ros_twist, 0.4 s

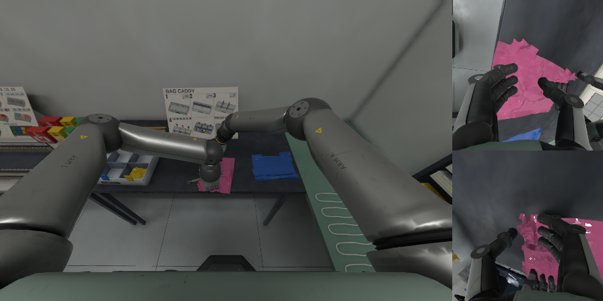R 644 90 787, 3 42 -91, -6 -91 -42, 34, tips 0 -27 145, 23 25 147, 0 25 147, -23 26 146. L 511 81 787, 40 11 -91, 87 25 42, 34, tips 0 27 145, 23 -25 146, 0 -25 147, -23 -25 147. Base. Head 0 49. Camera 133 0 1431, 66 0 -75, 0 -100 0

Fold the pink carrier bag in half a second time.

right_twist: {linear: {x: -0.012, y: 0.030, z: 0.001}, angular: {x: -0.01, y: 0.00, z: 0.16}}
right_gripper: {position: 0.036}
right_thumb: {thumb_x: 0.000, thumb_y: 0.000, thumb_z: 0.000}
right_index: {index_x: 0.000, index_y: 0.000, index_z: 0.000}
right_middle: {middle_x: 0.000, middle_y: 0.002, middle_z: 0.000}
right_ring: {ring_x: 0.000, ring_y: 0.000, ring_z: 0.000}
left_twist: {linear: {x: -0.009, y: 0.008, z: 0.000}, angular: {x: -0.02, y: -0.01, z: 0.17}}
left_gripper: {position: 0.039}
left_thumb: {thumb_x: 0.000, thumb_y: 0.000, thumb_z: 0.000}
left_index: {index_x: 0.000, index_y: 0.000, index_z: 0.000}
left_middle: {middle_x: 0.000, middle_y: -0.003, middle_z: -0.002}
left_ring: {ring_x: 0.000, ring_y: -0.002, ring_z: 0.001}
cmd_vel: {linear: {x: 0.000, y: 0.000}, angular: {z: 0.000}}
head: {pan: 0.00, tilt: 0.00}
